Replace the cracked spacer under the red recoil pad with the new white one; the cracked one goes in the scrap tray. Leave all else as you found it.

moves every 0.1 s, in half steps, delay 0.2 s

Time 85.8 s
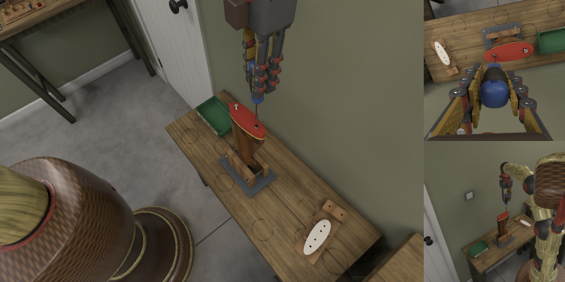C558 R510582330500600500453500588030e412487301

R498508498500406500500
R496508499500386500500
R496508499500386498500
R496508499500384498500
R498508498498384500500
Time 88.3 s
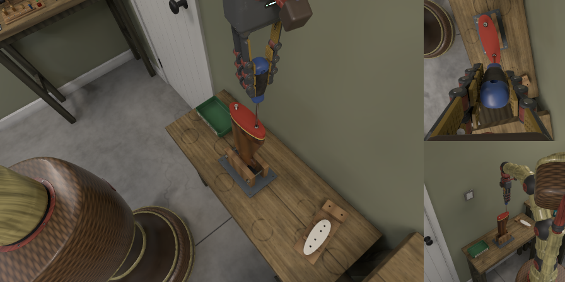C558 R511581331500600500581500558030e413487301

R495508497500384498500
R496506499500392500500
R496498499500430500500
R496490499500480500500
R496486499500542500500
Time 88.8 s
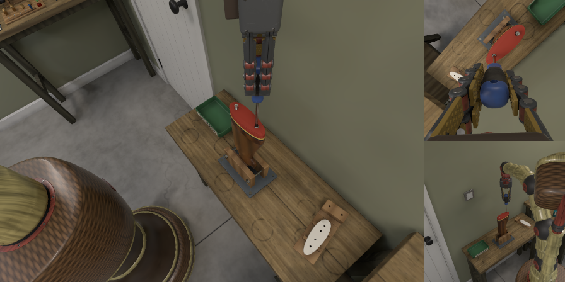C558 R511581331500600500502500600030e413487301

R496486501502590500500
R494490501502612500500
R496494499500616500500
R498496498500616500500
R498498500500616500500
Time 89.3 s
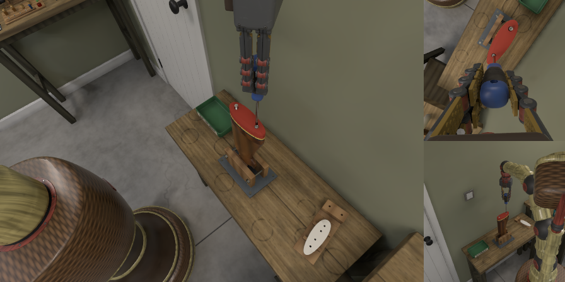C558 R511580331500600501553500585030e412487301

R498496500500616500500
R498496500502616500500
R498496498502616500500
R498496498502616500500
R498496498500616500500
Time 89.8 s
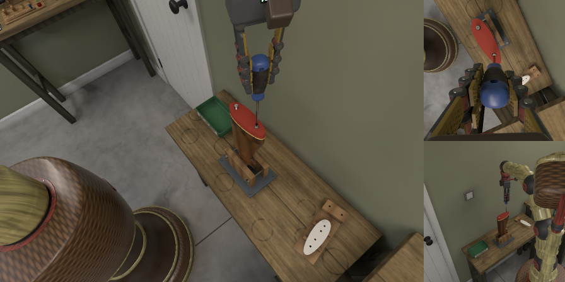C558 R511580331500600500600500495030e412487301

R498496498500616500500
R496496499502616500500
R496494499502616500500
R495494497502618500500
R497496496502618502500
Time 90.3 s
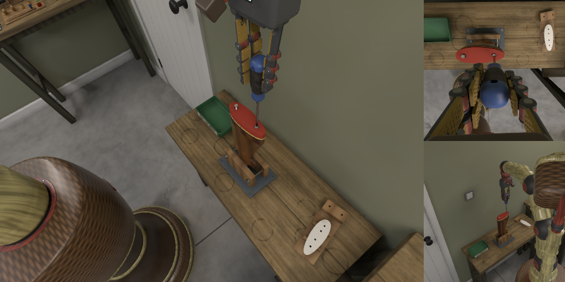C558 R511580331500600500553500415030e412487301

R496498499502616502500
R496496499500616500500
R496496499500616500500
R494494499502616500500
R494496499502616500500
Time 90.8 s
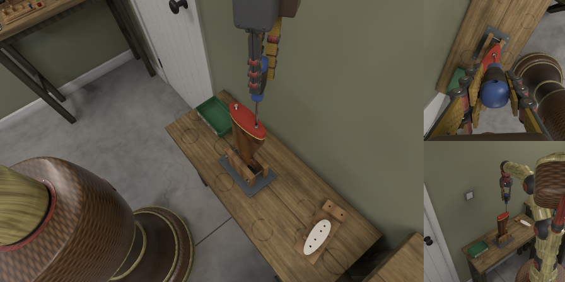C558 R511580330500600499442499419030e412487301

R496496499502608500500
R496500499500570500500
R498504500
R496510501500504500500
R496510501
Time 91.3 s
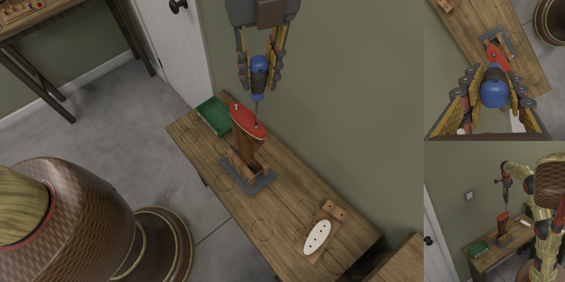C558 R511580330500600500401500488030e412487301

R496506499
hold
hold
R498506500498452500500
R496506501498404500500
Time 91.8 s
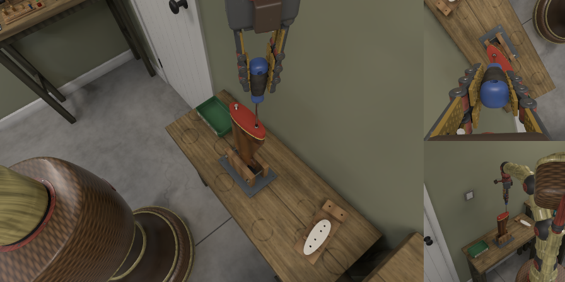C558 R511581330500600500401500490030e412487301

R496506499500384500500
R498506498500382500500
R498506498500382500500
R498506500498382500500
R496506501498382498500
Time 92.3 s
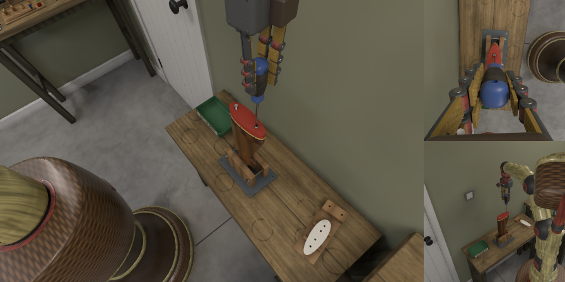C558 R511581330500600500443500418030e413487301

R496506501498382498500
R496506501498382500500
R496506501498380500500
R496506499500380500500
R496506499500382500500
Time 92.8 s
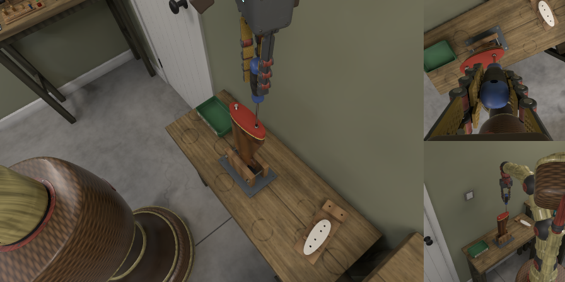C558 R511581331500600500545500410030e413487301

R496506501498382498500
R494506501498382498500
R494506501498382498500
R496506499500382500500
R496506499500380500500
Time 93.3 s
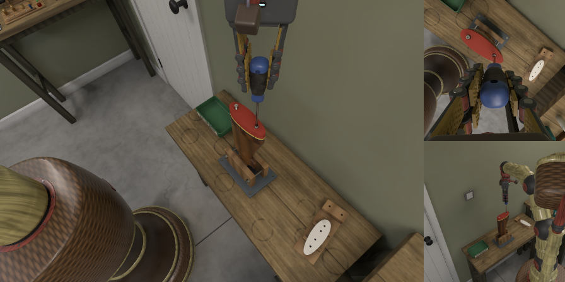C558 R511581331500600500599500486030e413487301

R496506499500380500500
R494506499498382498500
R494506499498382498500
R494506499500382498500
R496506499500390500500
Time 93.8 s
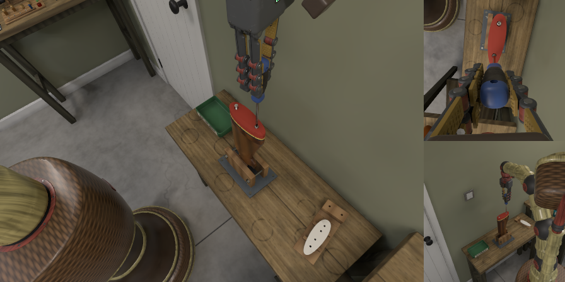C558 R511581331500600500560500580030e413487301

R496498499500428500500
R496488499500478500500
R496486501500542500500
R496486501502590500500
R496492499502612500500
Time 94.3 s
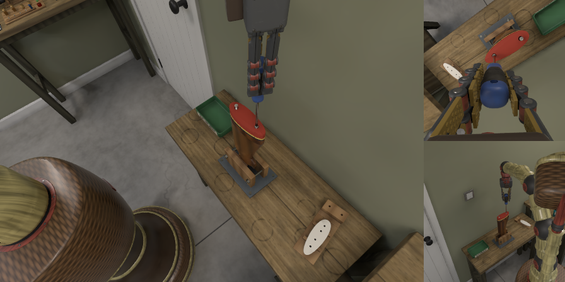C558 R511581331500600500492500600030e412487301

R496496499500616500500
R498496500500616500500
R498496500500616500500
R498496500502616500500
R498496498502616500500
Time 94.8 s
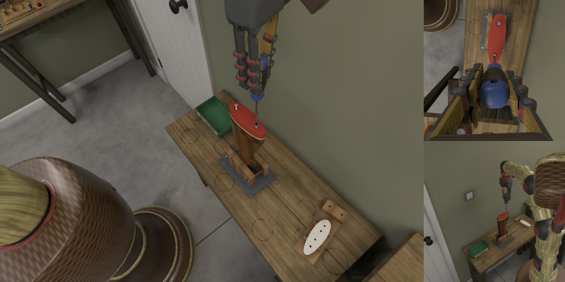C558 R511580331500600500583500556030e412487301

R498496498502616500500
R498496498502616500500
R498496498500616502500
R498496498500616502500
R498496498502616500500
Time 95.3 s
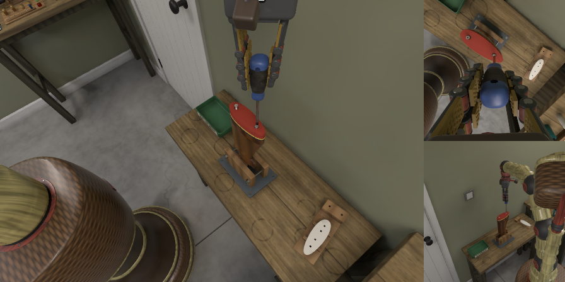C558 R511580331500600500593500464030e412487301

R496496499502618500500
R493494497502618500500
R495496497500616500500
R496496499500616500500
R496496501502616500500
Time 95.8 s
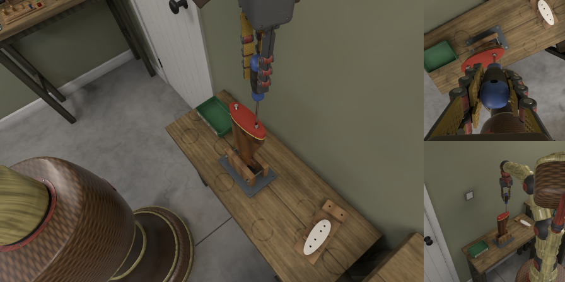C558 R511580330500600500512500401030e412487301

R496496499502616500500
R495496497502616500500
R496496499502616500500
R496496499502610500500
R496500501500570500500
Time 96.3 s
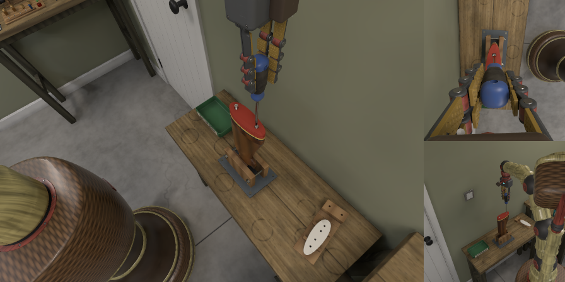C558 R511580330500600500413500450030e412487301

R496504501500526500500
R496508501
R496510499
hold
hold
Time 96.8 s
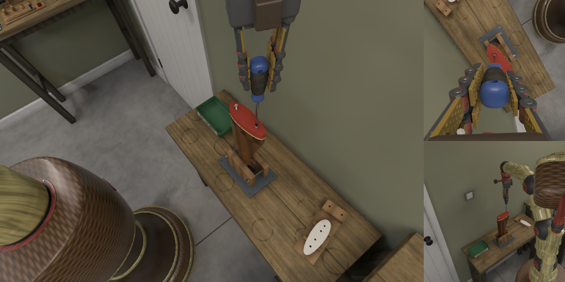C558 R511581330500600500401500490030e412487301

hold
R498506500498452500500
R498508500498404500500
R498508498500384500500
R498508498500382500500
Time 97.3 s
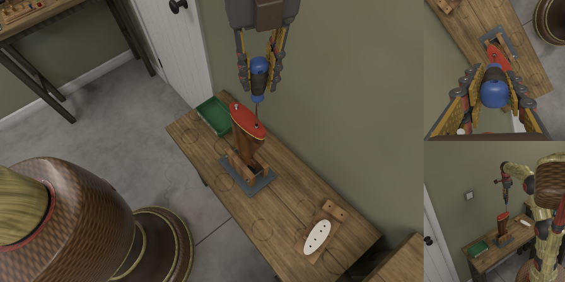C558 R511581330500600500403500478030e412487301

R498508498500382500500
R496508501498382500500
R496508501498382500500
R496508501498382498500
R496508501498382500500
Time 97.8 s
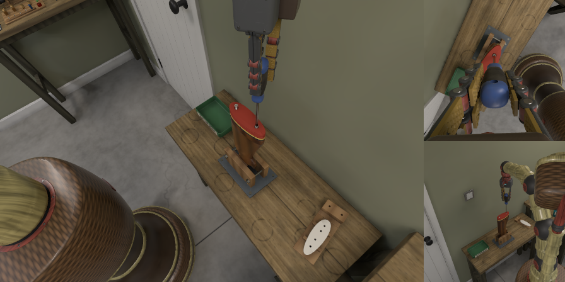C558 R511581330500600500482500402030e413487301

R496506501498380500500
R496506501500380500500
R496506499500382500500
R494506499500382498500
R494506501498382498500
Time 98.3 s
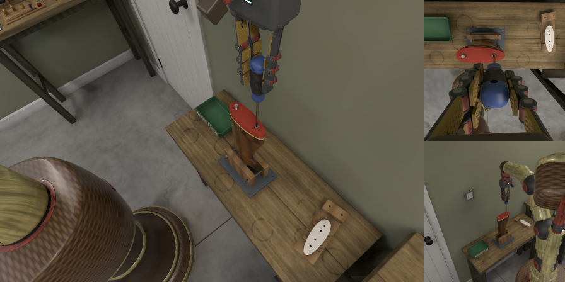C558 R511581331500600500571500429030e413487301

R494506501498382498500
R496506501498382500500
R496506499500380500500
R496506499500380500500
R494506499500382498500
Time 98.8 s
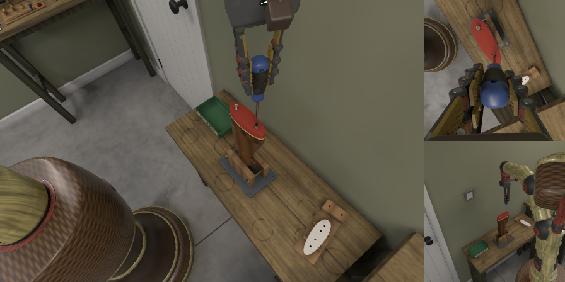C558 R511581331500600500592500538030e413487301

R494506499500382498500
R496506499500382498500
R496506499500390500500
R496498499500428500500
R496490499500480500500
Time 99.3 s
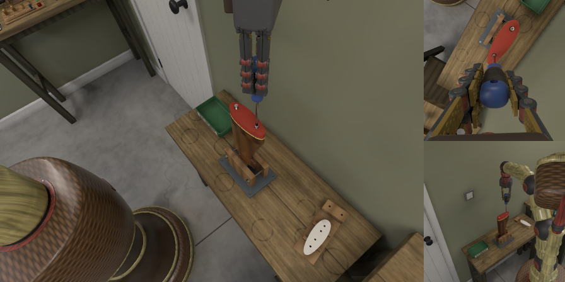C558 R511581331500600500521500598030e412487301

R496486501500542500500
R494486501502588500500
R494492499502610500500
R496496499500616500500
R498496498500616500500
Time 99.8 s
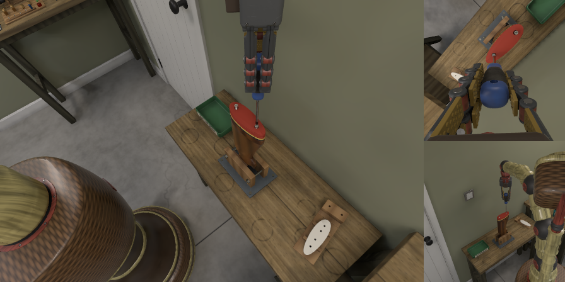C558 R511579331500600500523500597030e412487301

R500496500500616500500
R498496500500616500500
R498496500502616500500
R498496498502618500500
R498496498502618500500
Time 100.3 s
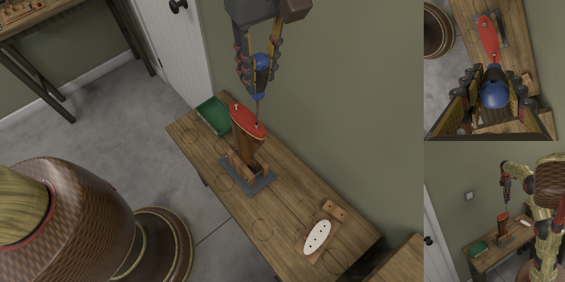C558 R511579331500600500599500517030e412487301

R498496498500616500500
R496496499500616502500
R496496499502616500500
R497496496502616500500
R495494497502616500500
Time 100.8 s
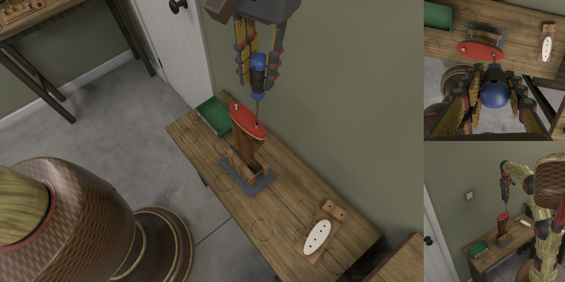C558 R511579331500600500561500421030e412487301

R496496499502616500500
R496496499500616500500
R496496499500618502500
R496496499502618500500
R496496499502616500500
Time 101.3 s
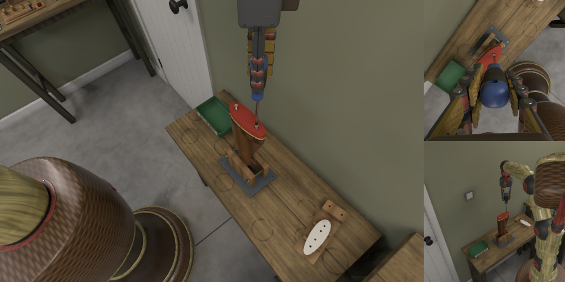C558 R511579330500600499460499408030e412487301

R494496499502616500500
R496496499502608500500
R496500499500568500500
R496504499500526500500
R496508501
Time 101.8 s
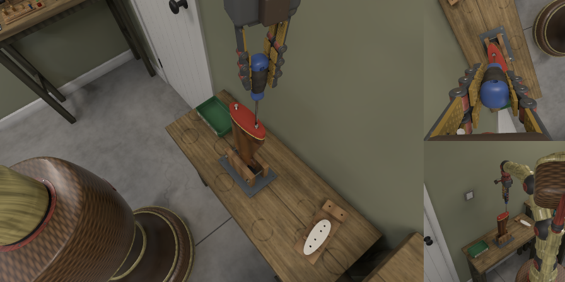C558 R511579330500600500402500478030e412487301

R496510501
hold
hold
R498506498498452502500
R498506498498404500500
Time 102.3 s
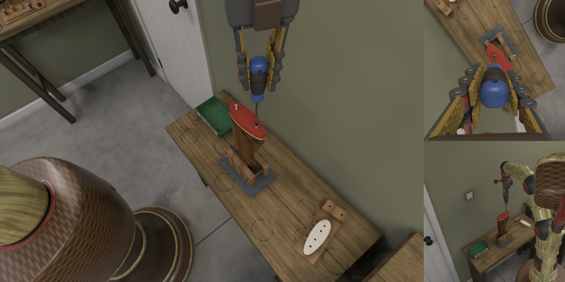C558 R511581330501600500401501490030e412487301

R498506498498384500500
R498506500498382500500
R498506500498382500500
R498506500498382500500
R496506499498382500500
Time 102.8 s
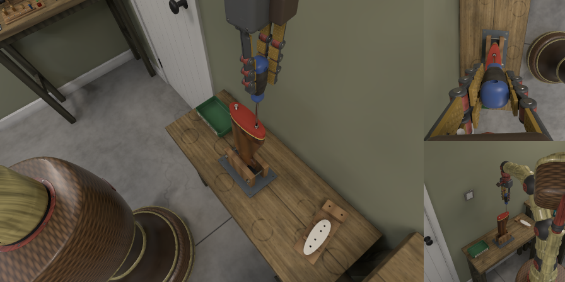C558 R511581330500600500443500418030e413487301

R496506499500382500500
R496506501500382500500
R496506501498382500500
R496506501498382498500
R496506501498382498500
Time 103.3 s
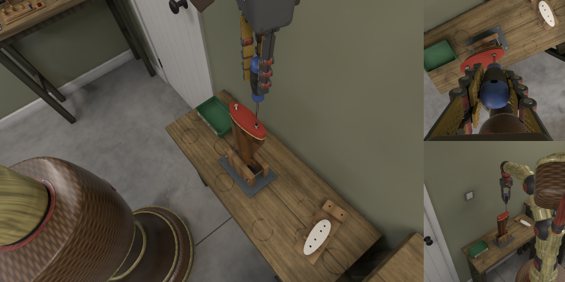C558 R511580330500600500545500410030e413487301

R496506501498380498500
R496506501498380500500
R496506499500382500500
R494506499500382500500
R494506499500382498500
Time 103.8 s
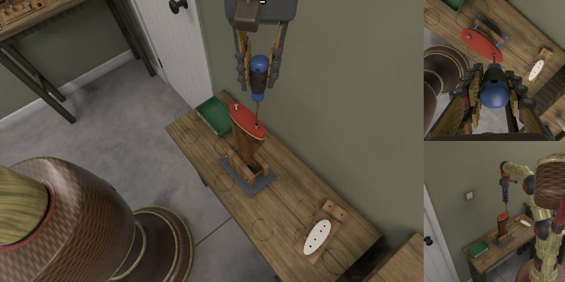C558 R511580331500600500600500497030e413487301

R494506499498382498500
R494506499498382498500
R496506499498380500500
R496506499500380500500
R496504499500390500500
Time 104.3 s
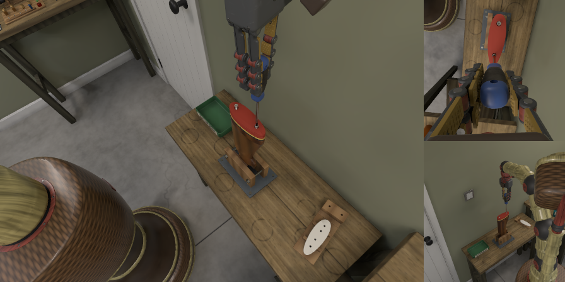C558 R511580331500600500560500580030e412487301

R496496499500430500500
R496488499500480500500
R496486501500540500500
R494486501502590500500
R494492499502612500500
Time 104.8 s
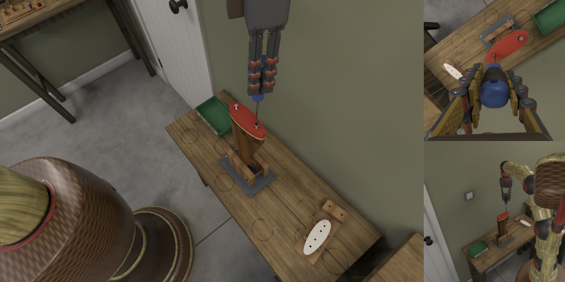C558 R511580331499600500496500600030e412487301

R496494499500616500500
R498496498500616500500
R500498500500616500500
R498498500500616500500
R498496500502616500500
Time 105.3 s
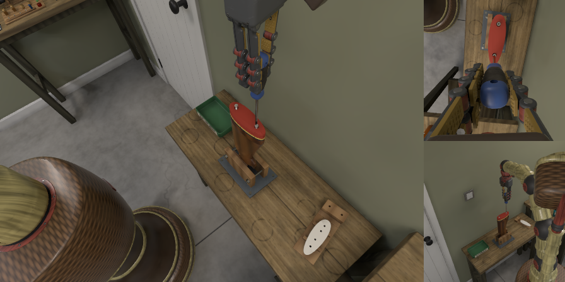C558 R511579331500600500577500564030e412487301

R498494498502616500500
R496494499502616500500
R498496498500616500500
R498496498500616502500
R498496498502616502500
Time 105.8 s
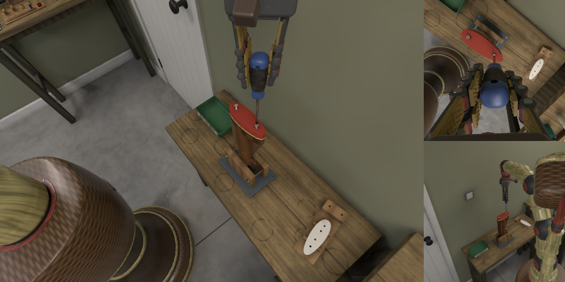C558 R511579331500600500589500454030e412487301

R498496498502618500500
R495496497502618500500
R493496497500616500500
R496496499500616500500
R496496501502616500500
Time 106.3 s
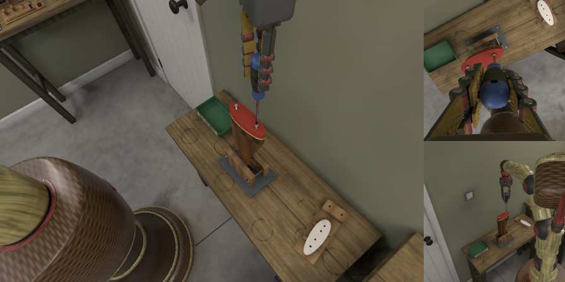C558 R511579330500600500512500401030e412487301

R496496499502616500500
R495496497502616500500
R496496499502616500500
R494496499500610500500
R494500499500570500500
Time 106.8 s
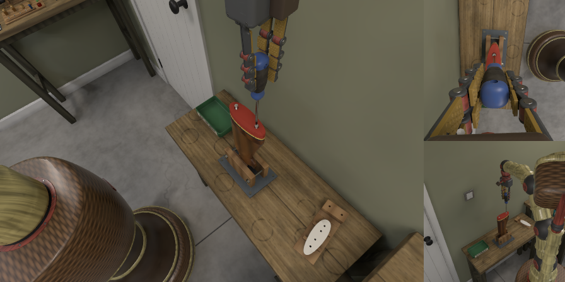C558 R511579330500600500419500441030e412487301

R496504501500526500500
R498508500
R498510500
R496506499
R496506499
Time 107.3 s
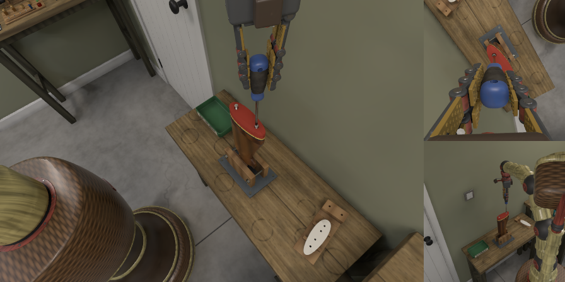C558 R511580330500600500401500490030e412487301

hold
hold
R498506498500452500500
R498506498500404500500
R498506500498384500500
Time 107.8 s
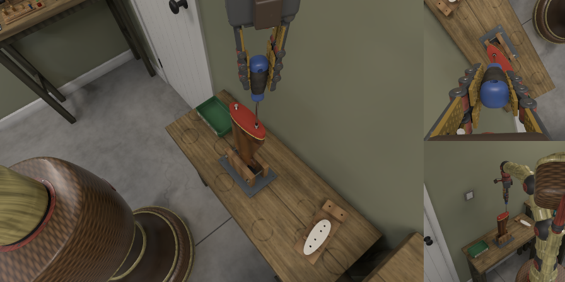C558 R511580330500600500401500487030e412487301

R496506501498382500500
R496506501498382500500
R496506499500382500500
R496506499500382500500
R496506501498382500500
